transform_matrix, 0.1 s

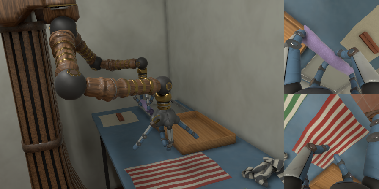R 462 -507 148, 0 0 -100, 0 100 0, 28, tips 0 -24 179, 146 0 158, 0 23 179, -146 0 157. L 551 221 135, -1 0 -100, -100 3 1, 34, tips 0 27 179, 116 0 177, 0 -26 179, -116 0 177. Base. Camera 98 -1669 725, 22 94 -26, 97 -25 -8
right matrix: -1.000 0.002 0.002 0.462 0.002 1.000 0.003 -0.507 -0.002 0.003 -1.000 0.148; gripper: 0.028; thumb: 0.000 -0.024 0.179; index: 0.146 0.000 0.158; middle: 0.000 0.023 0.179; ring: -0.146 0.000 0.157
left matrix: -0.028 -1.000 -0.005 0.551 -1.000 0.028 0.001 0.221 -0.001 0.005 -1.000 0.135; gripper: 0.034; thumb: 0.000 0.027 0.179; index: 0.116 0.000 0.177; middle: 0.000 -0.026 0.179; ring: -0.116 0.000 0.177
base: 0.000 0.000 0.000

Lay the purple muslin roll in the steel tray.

right thumb: 0.000 -0.025 0.179
left matrix: -0.012 -1.000 -0.005 0.570 -1.000 0.012 0.001 0.250 -0.001 0.005 -1.000 0.132; gripper: 0.019; thumb: 0.000 0.016 0.174; index: 0.116 0.000 0.176; middle: 0.000 -0.011 0.172
